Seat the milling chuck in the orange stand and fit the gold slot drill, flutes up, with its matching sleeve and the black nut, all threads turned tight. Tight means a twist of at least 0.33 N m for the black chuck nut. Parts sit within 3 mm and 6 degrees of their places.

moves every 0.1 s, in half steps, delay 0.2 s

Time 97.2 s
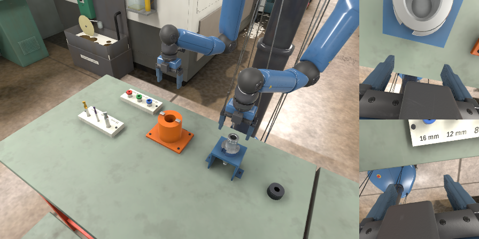C545 R492652460500600500412500548094e558618498 L555652386500600500412500548094e622613427

hold
B498498499
B494491495
B489483491
B485476487
B481470484
B478466482
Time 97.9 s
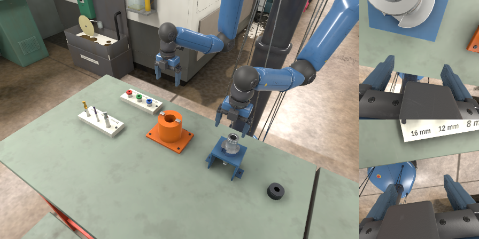C545 R490652466500600501413499549094e556618502 L551652391500600500413499549094e619613431

B476465481
B477467482
B480470483
B484475486
B488482489
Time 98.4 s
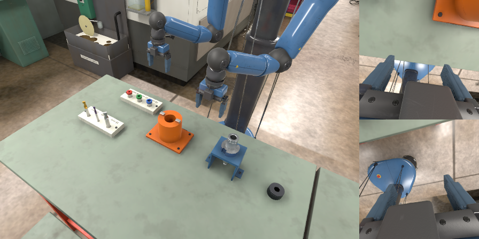C545 R478652494500600500416500555094e548618525 L535652415500600500416500555094e605613450

B493489494
hold
hold
hold
hold
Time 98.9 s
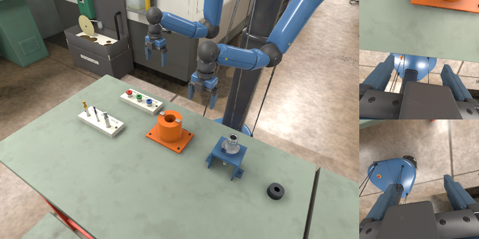C545 R474652508500600500418500558094e544618537 L528652427500600500418500558094e598613460

hold
hold
R494500485497502500460 L506486487496498502461 B500500500
R491500460496504502460 L514470463492496504500
R485498432495506506460 L521458438491494505500
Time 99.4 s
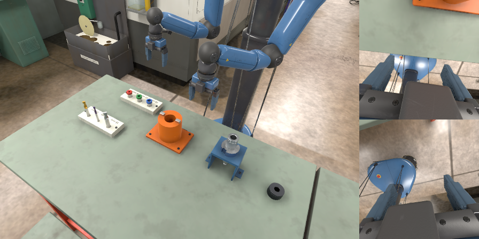C545 R474652506500600500418500558094e544618537 L528652426500600500418500557094e599613459

R480496413494508508500 L527448420488492509500
R476498407491508508500 L532446411485492509500
R475498406489510507463 L532448411484492508500
R475498406489510507500 L532452411484492508500
R475498406488510509500 L536456406485492506500
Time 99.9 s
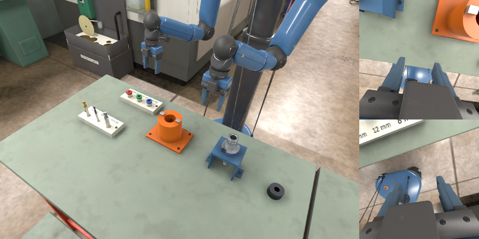C545 R469652485494600494422499563060e536618532 L535639406493599488414500552055e600612455

R476498405488510509500 L537464402487492507500
R477498406489508507500 L535470403487492507500
R478498414492508507500 L533476409488494506500
R482498430492506507500 L530480419488494506500
R487498452493504505500 L522486443491496505500
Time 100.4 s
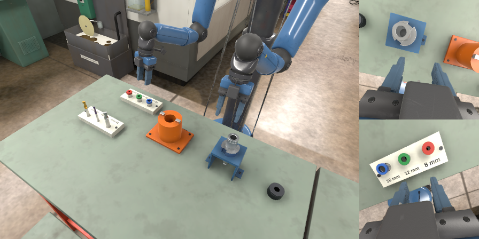C545 R462652459486598486429500570044e526617522 L545628379487596475411500545055e601610446

R491498473496504502500 L513490467493498502500
R496498489 L506494487
R500498497499500502500
hold
hold
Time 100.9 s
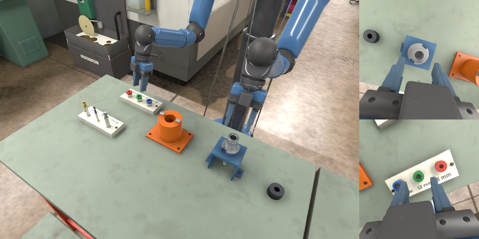C545 R459651449483597483431500573044e522615515 L549626368485594469410500543055e602609441

R498516499501498498500 L498518493503500500500
R494532495504496495500 L496536486
R492542491505494494500 L494546482503500500500
R493542489505494494500 L492548481504500498500
R493534492505494497500 L492540484
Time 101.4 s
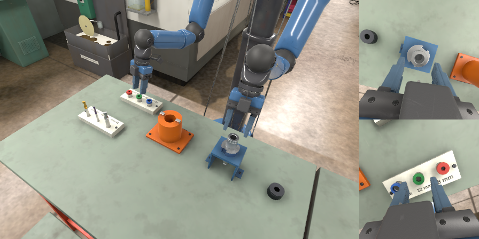C545 R458656448485598485430500571044e521614515 L548631366486594470410500543055e602609441

R497524495 L496528489501500498500
R500512497501498498500 L500514497
hold
hold
hold
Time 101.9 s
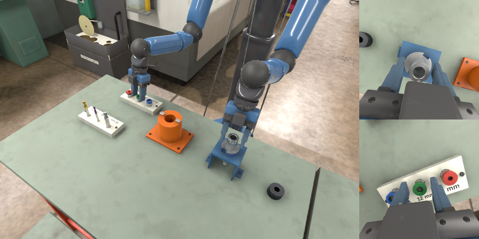C545 R457664446488599487427500568044e518613512 L547639363487595472410500543055e602608439

R500500500500500500478 L500500500500500500460
L500500500502500501460
L500500500502500501460
hold
R500498503 L500498500500500500460
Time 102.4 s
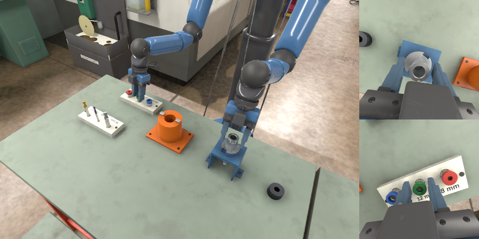C545 R457664446489599487427500568027e518613512 L547639363487595472410500543053e602608439

L500498500498500499465
R500496500500500500496 L500496500
R500484500 L500482500500500500500
R500468500 L500464500500502500500
R502452501 L500434500499510502500
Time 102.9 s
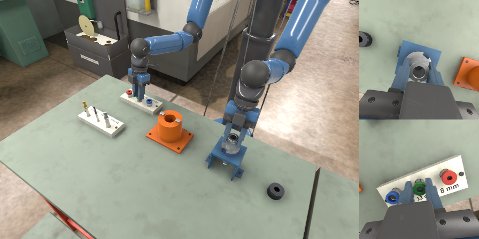C545 R457663447489599487427500568026e518613512 L547639363487595472410500543035e602608439

R502440501 L500408503499518502500
R502434501 L499394504499524502500
R500434500 L496396505497524500500
R495438493 L485414509496526502500
R493444487 L472436516495528503500
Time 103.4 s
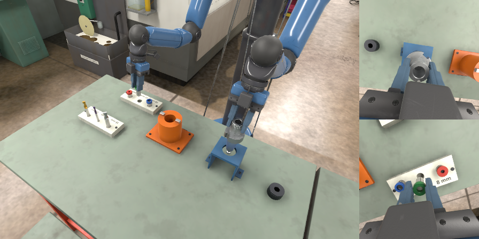C545 R457650446488599487427500568026e517612510 L547622363483595475416500554035e599605434

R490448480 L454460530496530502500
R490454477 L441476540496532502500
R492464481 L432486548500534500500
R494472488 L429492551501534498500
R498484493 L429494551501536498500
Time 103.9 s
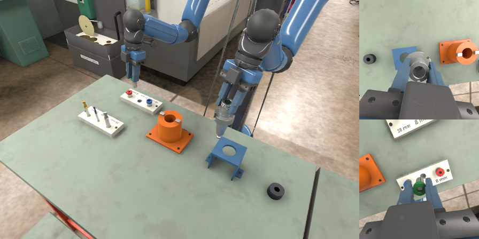C545 R455634441489599488427500568026e511608504 L535607370474594478436501577035e593600431

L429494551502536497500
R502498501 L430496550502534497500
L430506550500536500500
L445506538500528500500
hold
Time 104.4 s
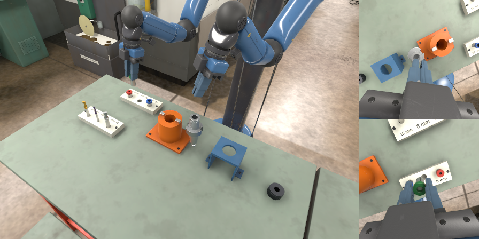C545 R454631440488599487427500568026e510607501 L515607384471595489466500594000e583596433

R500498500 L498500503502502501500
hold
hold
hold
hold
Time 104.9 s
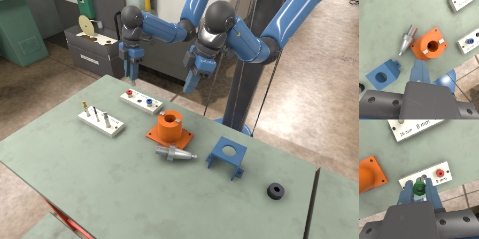C545 R454631440489599487427500568026e509607501 L510607388470595492475500597000e580595434

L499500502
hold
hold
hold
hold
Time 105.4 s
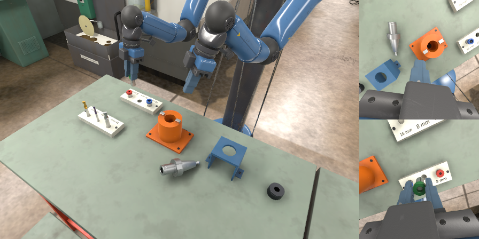C545 R454631440489599487427500568026e509607501 L509607388470595492474500597000e580595434

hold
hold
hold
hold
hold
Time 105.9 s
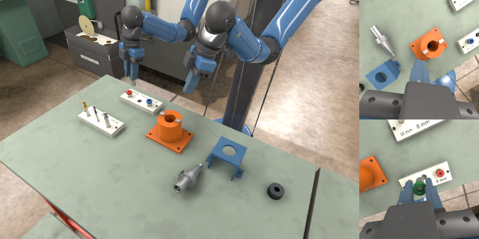C545 R454631440489599487427500568026e509607501 L509607388470595492474500597000e580595434

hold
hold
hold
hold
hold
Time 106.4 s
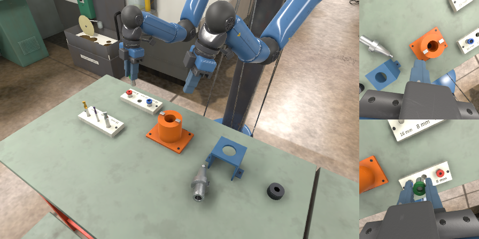C545 R454631440489599487427500568026e509607501 L509607388470595492474500597000e580595434

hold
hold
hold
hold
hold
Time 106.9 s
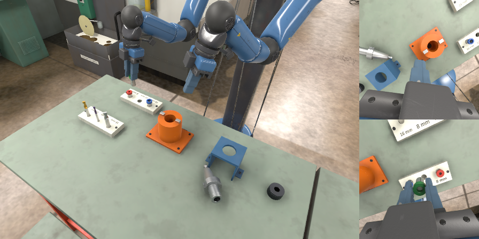C545 R454631440489599487427500568026e509607501 L509607388470595492474500597000e580595434

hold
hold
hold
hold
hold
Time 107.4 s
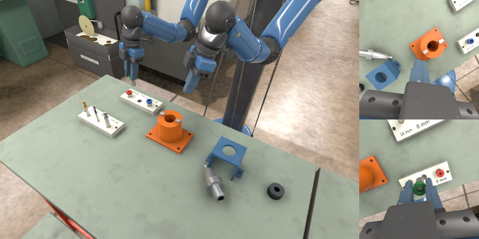C545 R454631440489599487427500568026e509607501 L509607388470595492474500597000e580595434

hold
B501500500
B505500500
B510500500
B516500500
B520500500
B524500500
B526500499
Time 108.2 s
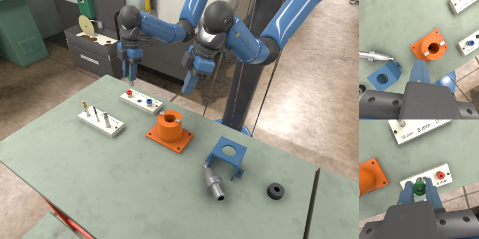C545 R452631437488598487427500568026e507607498 L508607385470595492474500597000e577595431

B528500499
B530500500
B530500500
B530500500
B529500500
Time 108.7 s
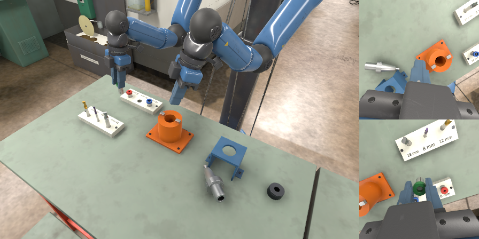C545 R443631424489599487427500568026e498607486 L498607372470595492474500597000e569595419

B527500499
B524500499
B520500500
B516500500
B511500500
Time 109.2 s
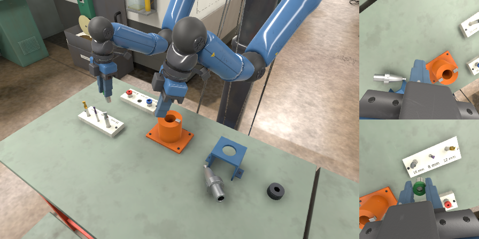C545 R433632411489599488427500568026e489607473 L489608359470595493475500597000e559595406

B507500500
hold
hold
L517508495506492499540
L533520488513484500540
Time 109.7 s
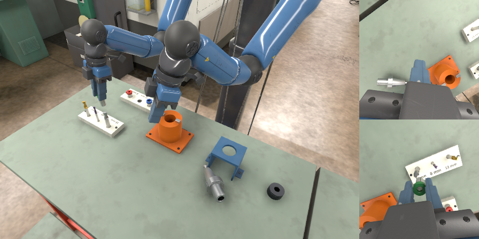C545 R430631407489599488427500568026e486607468 L486607355470595493475500597000e556595401

L543532481518478499540
L550538476524474499540
L554540474526472500540
L555540475524472499540
L554538476524472499535
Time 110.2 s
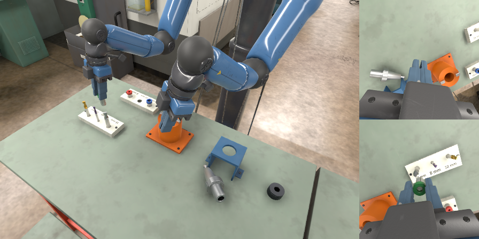C545 R431631407488599487427500568026e486607469 L495614351472596501460487591011e562597399

L554536476524472499500
L554538476524472499500
L553540475524470499500
L551538474524470499500
L551538474524472499500
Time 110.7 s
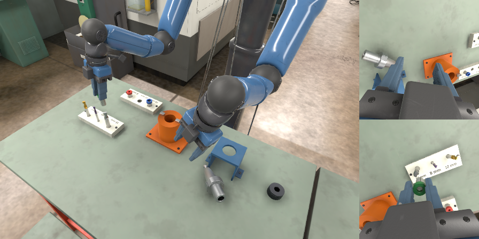C545 R430631407488599487427500568026e486607469 L510625344470594516437468571060e571599394

L549538477523472500500
L546538480521472499500
L546540480522472497500
L545542482524472499500
L542542482524472499500
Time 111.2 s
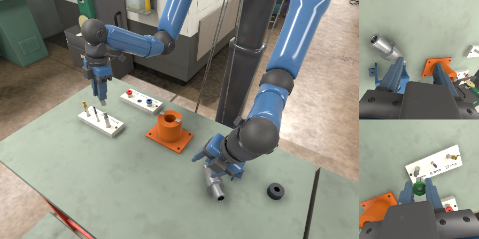C545 R431631407488599488427500568026e486607469 L523636337465589528420456541060e579600390

L542542482524472499500
L539540482523472500500
L535540487521474499500
L527530491517480498500
L518518494511488499500
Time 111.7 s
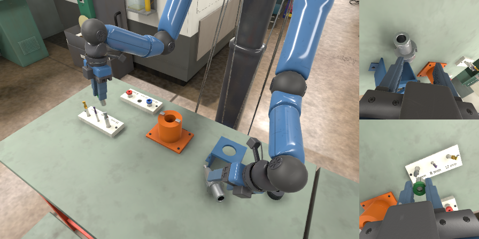C545 R430631407488599487427500568026e486607469 L534647332458583538413451510060e586598385

L508510496504494498500
hold
hold
hold
L497520500501500496500
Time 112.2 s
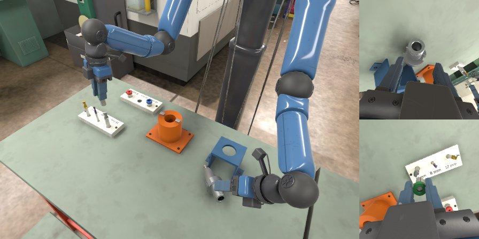C545 R431631407488599488427500568026e486607469 L539653330454579541413452493060e588597383

L490542500500498490500
L483552505500498490500
L481554511502498491500
L483542512
L489526511
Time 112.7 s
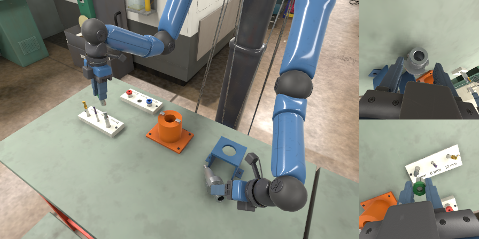C545 R431631407488599488427500568026e486607469 L537661331458581541410457492060e586594381

L495512506498500499500
hold
L500498500
hold
L500500500500500500460
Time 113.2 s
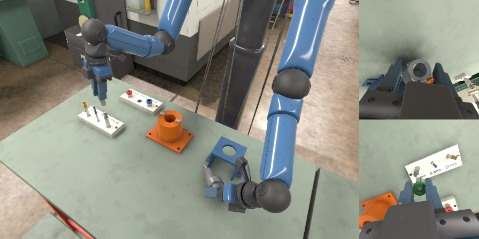C545 R431631407488599487427500568026e486607469 L535668333459582541409459491060e583593380

L502500501500500500460
L502498501500500500460
L502498501500500500460
L500500500500500500460
L500500500500500500490
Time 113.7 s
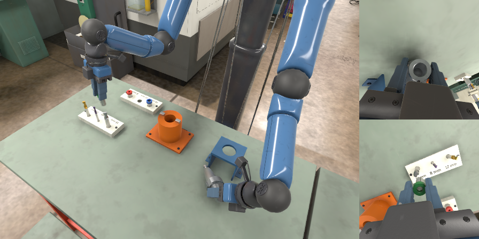C545 R430631407488599488427500568026e486607469 L535668333460582541409459491039e584593380

L500500500500500500490
L500500500500500500490
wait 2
L500498500
L498486499
L495470496497500500500
L492450491490500500500
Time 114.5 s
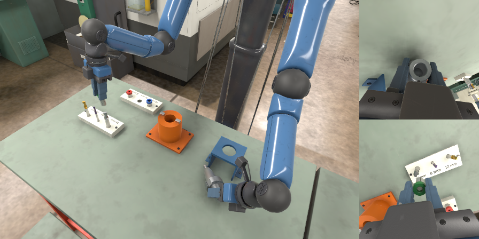C545 R431631407488599488427500568026e486607469 L535668333460582541409460491038e583593380

L493432489484500498500
L493418489478500496500
L490412490474500495500
L486410489471500495500
L479410491471500495500
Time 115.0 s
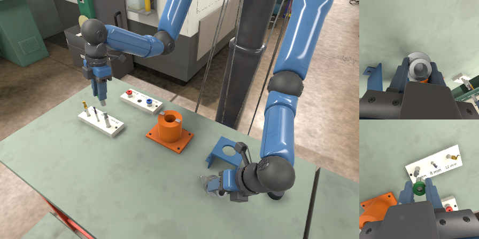C545 R430631407489599488427500568026e486607468 L533652330463589527408462498039e584599387

L470414499469500494500
L460418509467500494500
L450428522467500494500
L441438530465500493500
L431450540465500493500
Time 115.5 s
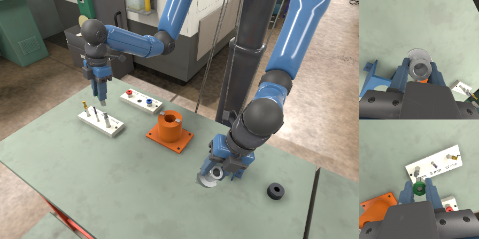C545 R430631407488599488427500568026e486607468 L524630330469595498405470508038e580603395

L423458549467502494500
L420464554467502494500
L420466554467500494500
L418468555467500494500
L418466555467502494500
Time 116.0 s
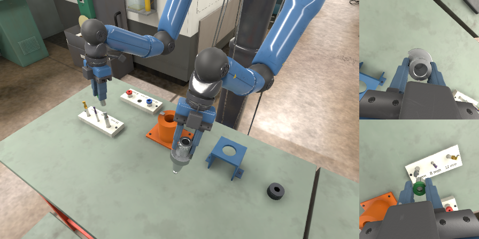C545 R430631407488599488427500568026e486607468 L504618342477591466403482517038e570605407

L417466557467502494500
L418466555467500494500
L426468552468500495500
L437470545472502496500
L457478532481502498500
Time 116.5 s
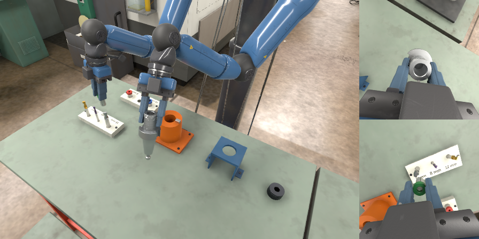C545 R430631407488599488427500568026e486607468 L481611357483577438402495521038e558603419

L477484520488500499500
L493492509
L500494503497500500500
L502494501
L502494501497500500500
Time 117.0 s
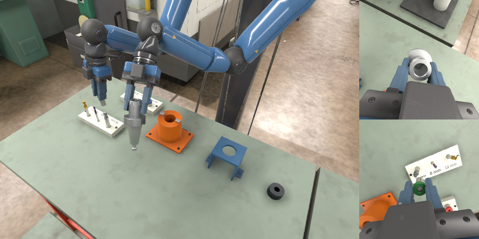C545 R430631407489599488427500568026e486607469 L472607363484569430402500521038e551600424

hold
B492500500
L502494504497500500500 B478500500
B463500499
B452500499
B445500499
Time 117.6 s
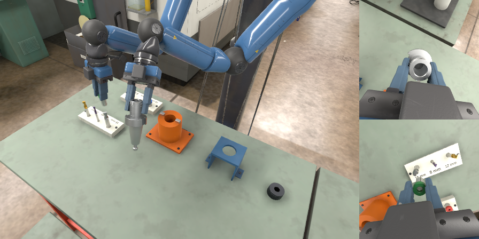C545 R432633409489599488427500568026e489606472 L473609364485569430402500521038e554600428

B445500500
B450500499
B460500499
B474500500
B490500500
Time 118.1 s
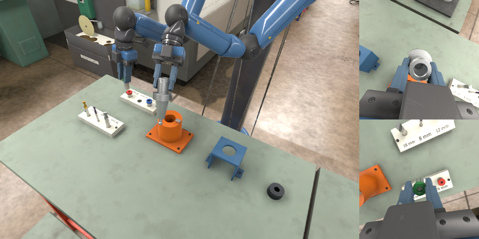C545 R450630436488598487427500569026e505607496 L492606392484568429402500522038e570600451

hold
hold
hold
hold
hold
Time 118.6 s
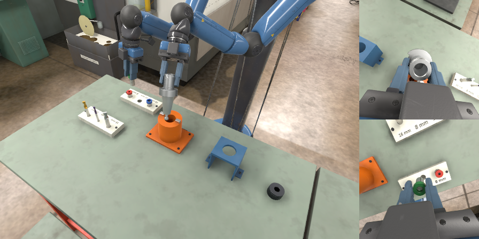C545 R453632440489599488427500569026e509607501 L494608395484569429402500522038e574600457

hold
hold
hold
hold
L500502503511500499500
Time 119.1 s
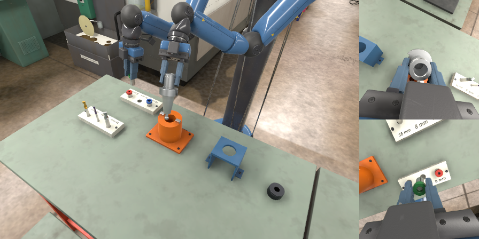C545 R453631441488599487427500569026e509607501 L495607396484569429402500522038e574600457

L504506508522500497500
L504506511528500497500
L504508511531500496500
L503508510532498495500
L504508508532498495500
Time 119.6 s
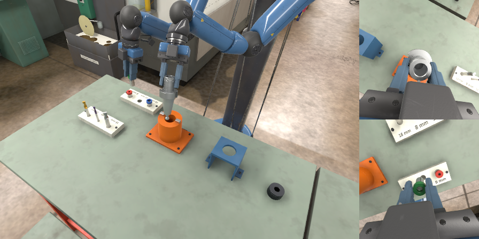C545 R453631440488599488427500569026e509607501 L494610397486579441402499522038e572597454

L502504507525500497500
L502502507518500496500
L503498505510500497500
L503492505
hold
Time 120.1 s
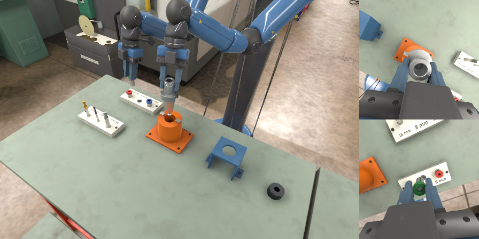C545 R453632440489599488427500569026e509607501 L495613398490593465402497520038e568592447

hold
hold
hold
hold
L503494502502500501500
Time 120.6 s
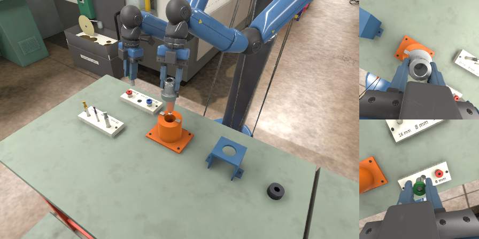C545 R453631440488599488427500569026e509607501 L495613399490594466402497521038e568592447

hold
hold
L500492503
hold
L502502504
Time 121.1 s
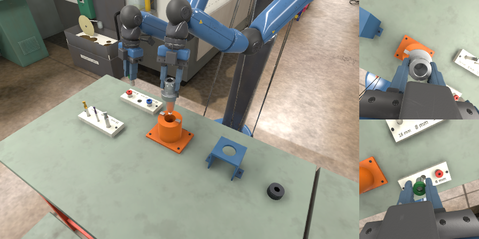C545 R453631440488599488427500569026e509607501 L495613399490594467402497521038e568592447

L502520504499500502500
L502540504
L502556504
L503564505497502500500
L503562502
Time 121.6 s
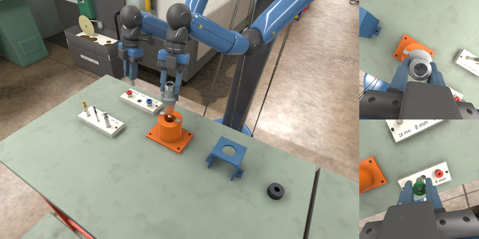C545 R453631440488599488427500569026e509607501 L495617399489594467402496521038e570594447

L503550502500500500500
L500532503
L500522503
L502516501
L503514502
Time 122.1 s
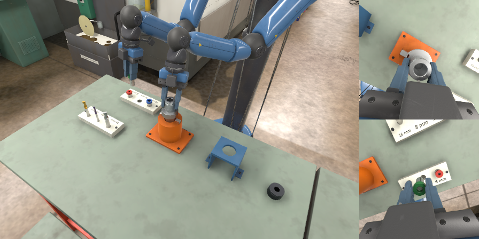C545 R453631440488599488427500569026e509607501 L495635399489594467402496521038e574597449

L502510501
L502506501
hold
hold
L502500501500500500538
